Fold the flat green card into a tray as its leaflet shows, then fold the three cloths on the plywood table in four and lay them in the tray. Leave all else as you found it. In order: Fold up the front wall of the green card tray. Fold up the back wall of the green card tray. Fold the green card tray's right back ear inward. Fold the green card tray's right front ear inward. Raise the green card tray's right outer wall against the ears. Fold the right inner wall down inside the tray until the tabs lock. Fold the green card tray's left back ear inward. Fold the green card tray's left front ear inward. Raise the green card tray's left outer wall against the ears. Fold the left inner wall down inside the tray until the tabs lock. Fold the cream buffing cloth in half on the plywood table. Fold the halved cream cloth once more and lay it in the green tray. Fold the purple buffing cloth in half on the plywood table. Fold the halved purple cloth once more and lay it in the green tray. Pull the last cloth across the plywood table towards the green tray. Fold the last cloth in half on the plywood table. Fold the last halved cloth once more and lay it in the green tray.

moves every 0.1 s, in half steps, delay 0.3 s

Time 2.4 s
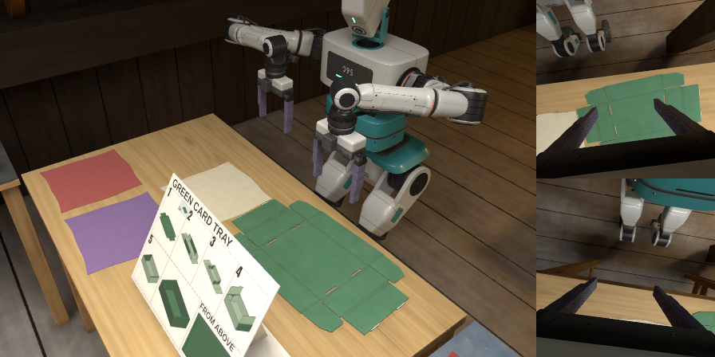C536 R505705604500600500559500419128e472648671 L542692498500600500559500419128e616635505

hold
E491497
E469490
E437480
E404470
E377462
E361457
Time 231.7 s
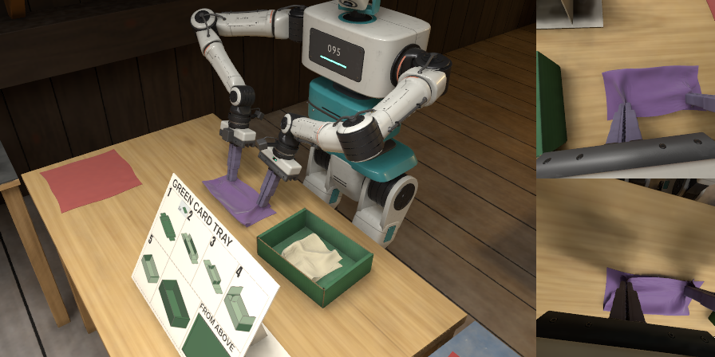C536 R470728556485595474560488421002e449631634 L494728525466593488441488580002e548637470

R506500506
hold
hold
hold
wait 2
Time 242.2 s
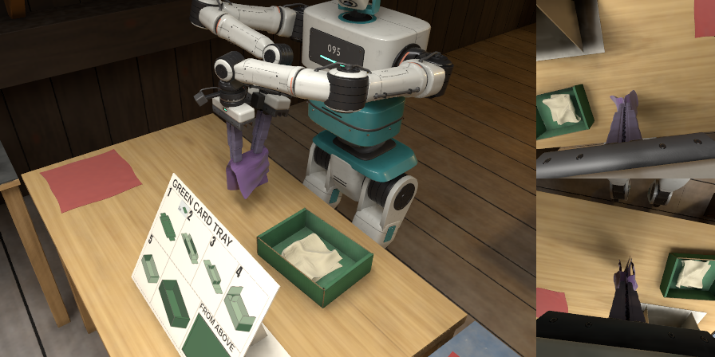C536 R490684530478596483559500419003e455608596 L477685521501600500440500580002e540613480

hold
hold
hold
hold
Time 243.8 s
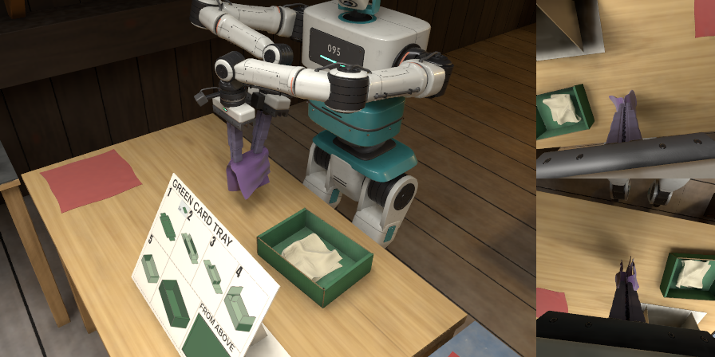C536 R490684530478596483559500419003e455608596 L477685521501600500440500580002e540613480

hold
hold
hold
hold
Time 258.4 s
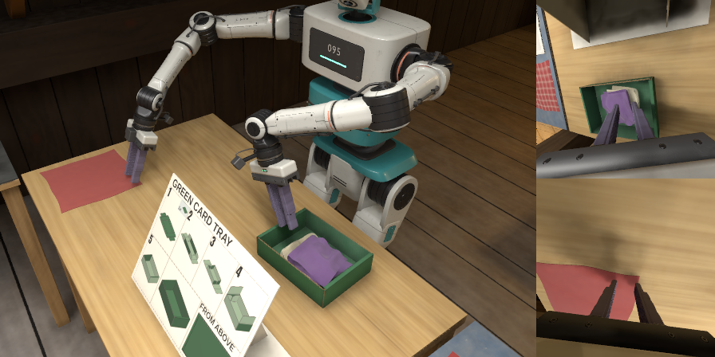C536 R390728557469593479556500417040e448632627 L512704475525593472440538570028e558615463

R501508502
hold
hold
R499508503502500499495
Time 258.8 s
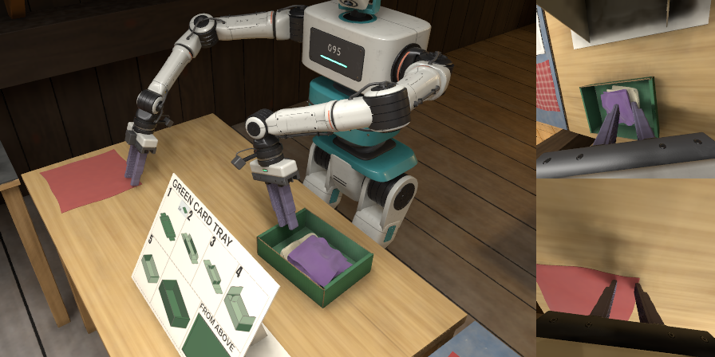C536 R390730557469593479556500417040e449633627 L512704475525593472440538570028e558615463

R499508506
R496508509500500500495
R494508513
R492508514502500499495
R492508514
R494508513502500499495
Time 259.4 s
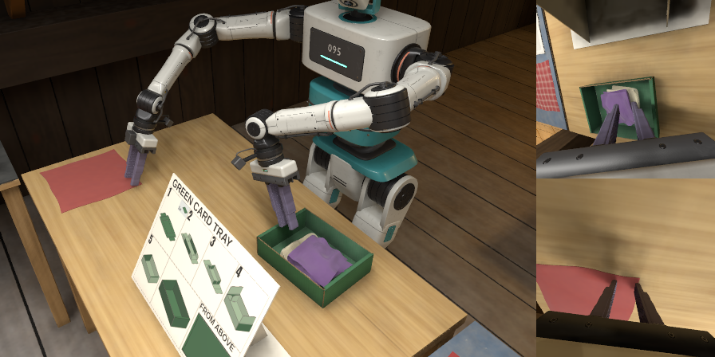C536 R390730558468592478556500417035e449633628 L512704475525593472440538570028e558615463

R496508512
R496508509502500499495
R496508509
R498508508502500499495
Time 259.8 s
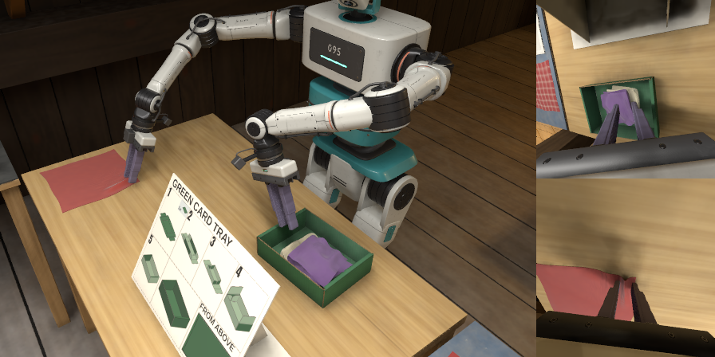C536 R388730560469593479557500418025e449633628 L512704475525593472440538570028e558615463

hold
R499508506500500500495
hold
R500508504502500499497
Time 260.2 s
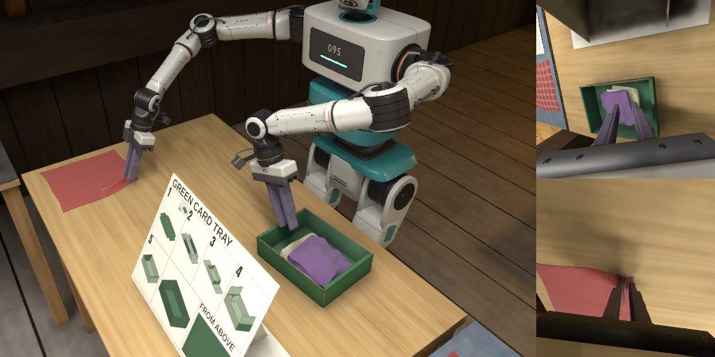C536 R388730560469593479557500418015e449633628 L512704475525593472440538570028e558615463

hold
R502508503502502499497
hold
hold
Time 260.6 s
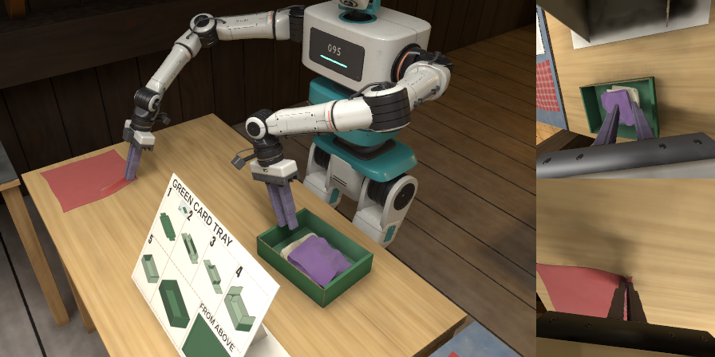C536 R387730561469593478557500418006e449633629 L512704475525593472440538570028e558615463

R512502497
R525496491
R541494483500502500500
R553494479500504500500e498478497
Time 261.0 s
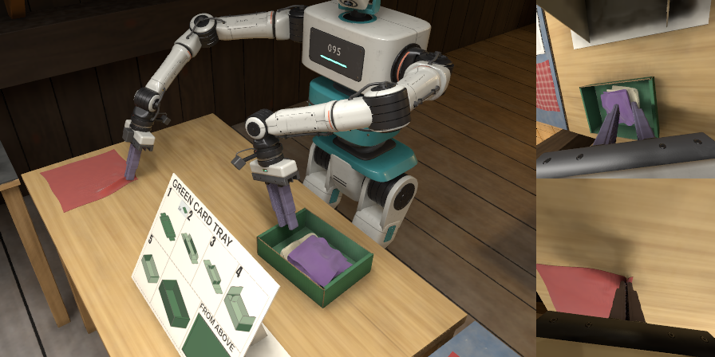C536 R388730561469593479556500417002e449633629 L512704475525593472440538570028e558615463

R559498474502506499500e498480489
R559498470
R560500471501504497500
R558498473499506498500
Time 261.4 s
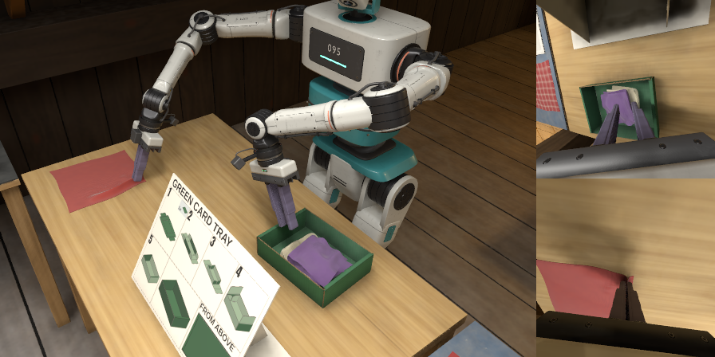C536 R397728557468593480554500416002e448629628 L512704475525593472440538570028e558615463

R558500473499506498500
R558500473501504497500
R560500471502504499500
R560500471500504500500
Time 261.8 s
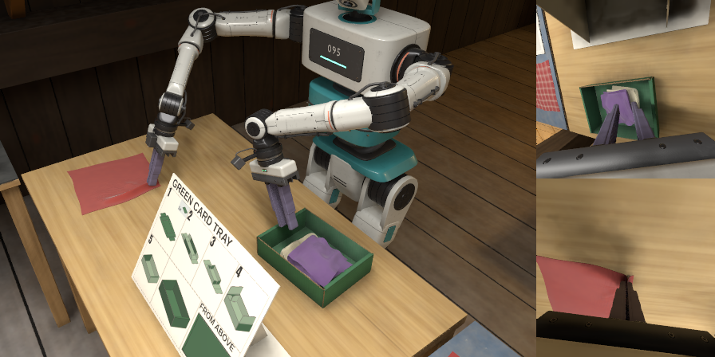C536 R410728551468593481551500414002e448628626 L512704475525593472440538570028e558615463

R559500474500504500500
R560500476501504497500
R563500479501504497500
R563500484
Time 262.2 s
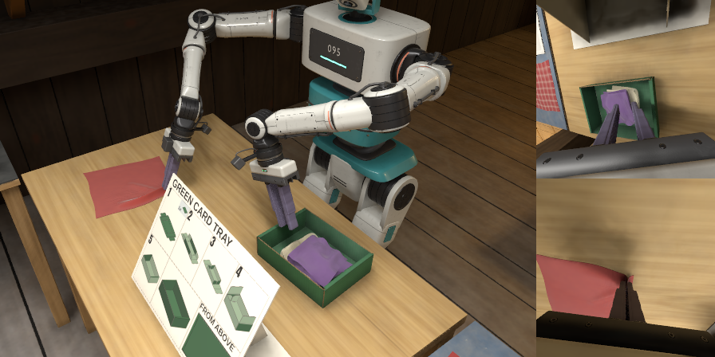C536 R423728545468593483548500412002e448628621 L512704475525593472440538570028e558615463

R564500488
R566500492
R567502493
R567502493502498499500e503500475
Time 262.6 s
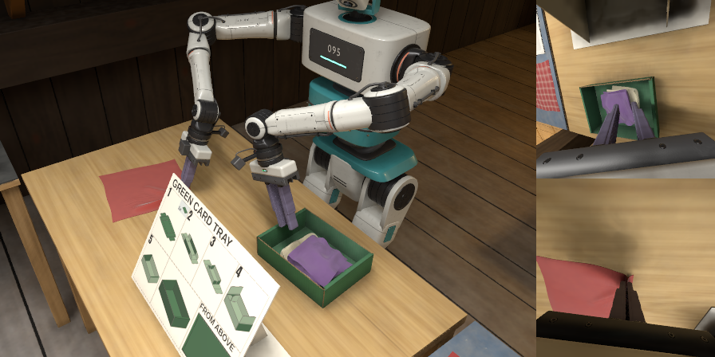C536 R437728540468593484546500411002e448629616 L512704475525593472440538570028e558615463

R564500493e503498472
R564500493e503500472
R565502494501500497500
R565500494
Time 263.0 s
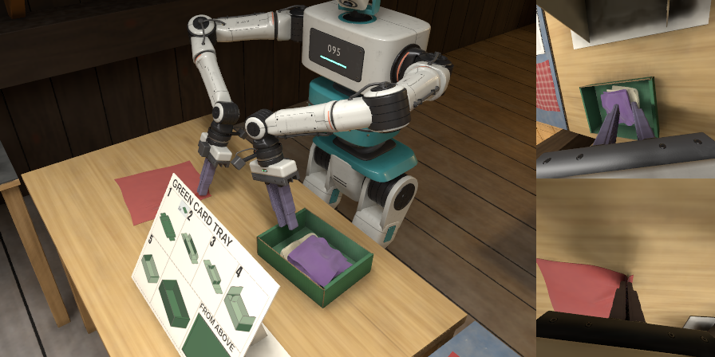C536 R452728539469594484547500412002e449629611 L512704475525593472440538570028e558615463

R564500493
R566502492
R567502493
R562504494500498500500
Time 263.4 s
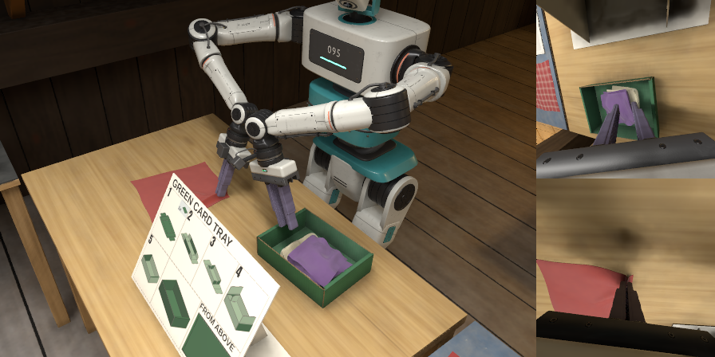C536 R466728537470594484547500412002e451631604 L511704475525593472440538570028e558615463

R550506497
R535510499
R517508501
hold
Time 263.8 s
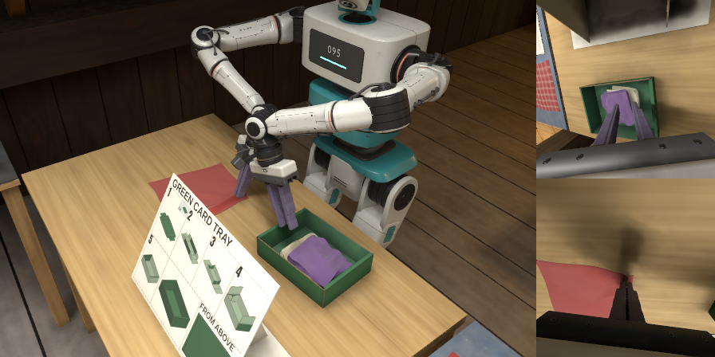C536 R479729536470594484548500412002e453634596 L512704475525593472440538570028e558615463

hold
R501506502
R503508501
hold
R501508502
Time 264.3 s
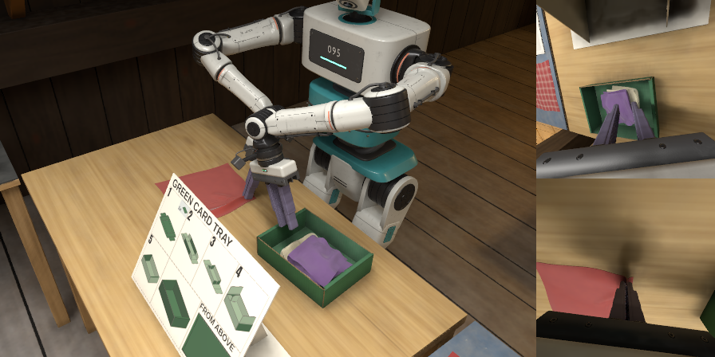C536 R483730536469594484548500412002e454635594 L512704475525593472440538570028e558615463

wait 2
R504508495501500497537
R509508487
R509508485
R509508485
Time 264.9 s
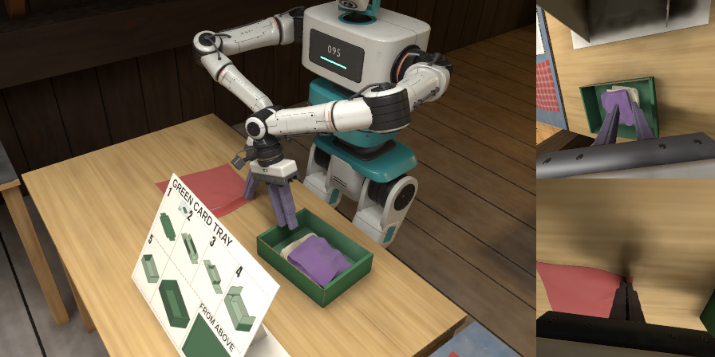C536 R483730536469594484548500412002e454635594 L512704475525593472440538570028e558615463

R505508490
R501508497
R499508498
hold
